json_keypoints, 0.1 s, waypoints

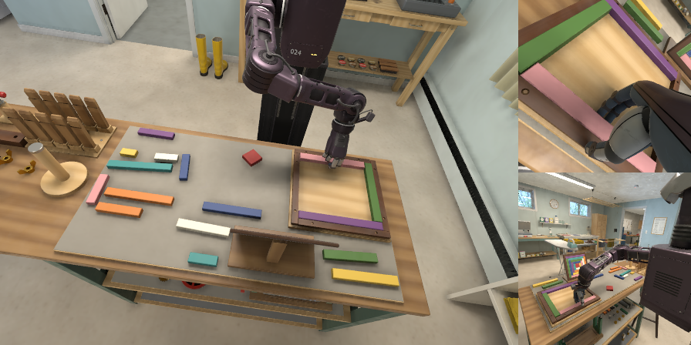R 403 140 45, -28 0 -96, 96 -1 -28, 33, tips 13 17 105, 20 62 106, 5 62 106, -8 34 55, -18 33 50. Base. Camera 957 -102 665, -59 1 -81, -11 99 9
{"arm": {"points": [436.7, 140.8, 159.9, 377.2, 140.6, 52.4, 428.0, 140.1, 37.3], "thumb": [12.7, 16.7, 104.7], "index": [20.0, 62.3, 105.7], "middle": [5.1, 62.2, 105.5], "ring": [-8.4, 33.8, 55.1], "little": [-17.9, 33.0, 49.7]}, "base": [0.0, 0.0, 0.000]}

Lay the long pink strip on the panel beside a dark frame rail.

{"arm": {"points": [436.4, 140.1, 159.9, 377.4, 140.6, 52.2, 427.7, 140.3, 37.4], "thumb": [12.9, 16.8, 104.7], "index": [20.4, 62.5, 105.7], "middle": [5.1, 61.6, 105.4], "ring": [-8.4, 34.0, 55.1], "little": [-17.7, 33.0, 49.8]}, "base": [0.1, 0.0, 0.000]}
